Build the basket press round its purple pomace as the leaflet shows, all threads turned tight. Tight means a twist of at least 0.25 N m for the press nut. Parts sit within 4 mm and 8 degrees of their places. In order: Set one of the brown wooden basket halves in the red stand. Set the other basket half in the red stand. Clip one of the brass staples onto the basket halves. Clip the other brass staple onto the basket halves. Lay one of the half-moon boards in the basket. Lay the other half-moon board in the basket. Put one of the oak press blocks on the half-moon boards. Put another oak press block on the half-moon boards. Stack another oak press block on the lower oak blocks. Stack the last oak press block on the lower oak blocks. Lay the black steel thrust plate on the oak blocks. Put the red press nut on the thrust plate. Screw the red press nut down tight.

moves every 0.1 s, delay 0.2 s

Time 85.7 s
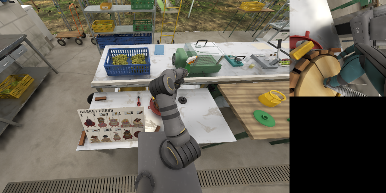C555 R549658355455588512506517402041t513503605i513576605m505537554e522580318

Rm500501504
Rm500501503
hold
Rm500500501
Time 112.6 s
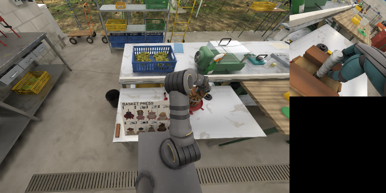C555 R617654369500597523600500503022t512522604i518557605m503557606e536570314

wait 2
Rt501511497i500493498m500495498
Rt501500500i500499500m500499500
Rt500499500i500501500m500501500
Rt500499500i500502500m500502500
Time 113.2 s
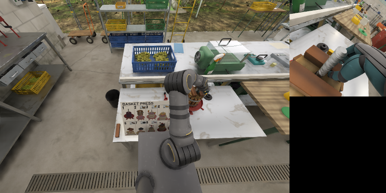C555 R617655369500597523600500503023t512521605i518557605m503557605e536571315

Rt500499500i500503500m500503500
Rt500498500i500503500m500503500
Rt500496500i500505500m500505500
Ri500503500
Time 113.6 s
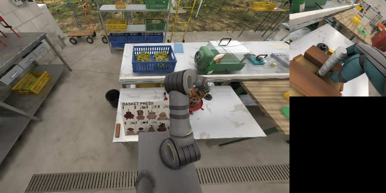C555 R617655369500597523600500503028t513519605i518559605m503559606e536571315

Rt500498500m500502500
hold
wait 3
Re504497498
hold
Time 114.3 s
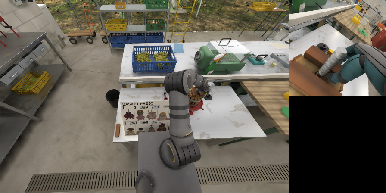C555 R617655369500597523600500503035t513515605i518563605m503563606e536571315

R500491498e505490492
R500477495
R494463491500499500500
R484456489499498500500
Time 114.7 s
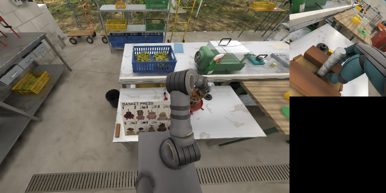C555 R616654369500597523600500503035t513515605i518563605m503563606e537570314

R465459489497496500500
R447468490496494500500
R432482493495493499500
R424494495494492499500
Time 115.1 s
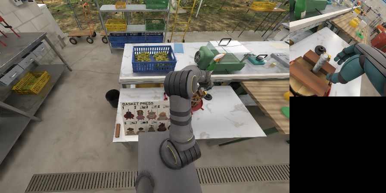C555 R609640365499598521600499506035t513515605i518563605m503563606e533561305

R421504497493492499500
R421510498493492499500
R421514499493492499500
R421517500494491499500
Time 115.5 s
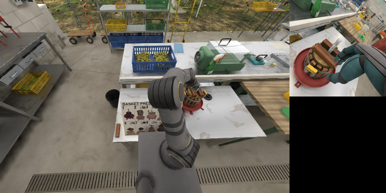C555 R584637364499599515599499515035t513515605i518563605m503563606e519558293

R422518500494491499500
R422518500494490499500
R422516500494489499500
R421516500494488499500
